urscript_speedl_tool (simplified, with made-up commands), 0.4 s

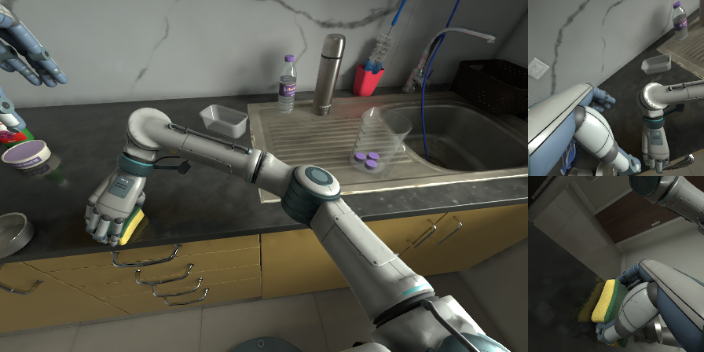R -314 423 252, -41 91 1, -19 -8 -98, 71, tips 16 5 123, 21 92 122, 4 92 123, -13 90 119, -28 89 104. L -287 126 260, 0 100 0, 23 0 -97, 93, tips 15 10 122, 21 -103 119, 4 -105 123, -13 -106 119, -28 -102 98. Camera 443, 0 73 69, 100 0 0

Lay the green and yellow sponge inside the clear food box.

right: speedl(in_tool([-0.004, -0.001, -0.008, 0.00, 0.00, 0.00]), a=5)
right: rq_move(92)
right: set_thumb([0.000, -0.009, 0.000])
right: set_index([0.000, 0.003, 0.000])
right: set_middle([0.000, 0.000, 0.000])
right: set_ring([0.000, 0.000, 0.000])
right: set_little([0.001, -0.003, 0.001])
left: speedl(in_tool([0.000, 0.000, 0.000, 0.00, 0.00, 0.00]), a=5)
left: rq_move(0)
left: set_thumb([0.000, 0.000, 0.000])
left: set_index([0.000, 0.000, 0.000])
left: set_middle([0.000, 0.000, 0.000])
left: set_ring([0.000, 0.000, 0.000])
left: set_little([0.000, 0.000, 0.000])
